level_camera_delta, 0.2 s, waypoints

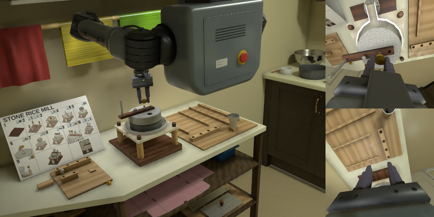R 138 503 1497, 0 100 0, 45 0 -89, 44. L -123 507 1378, 0 100 1, 98 0 21, 28. Base. Camera 776, -2 37 93, 100 6 0

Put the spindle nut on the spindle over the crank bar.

L498506499500500500472
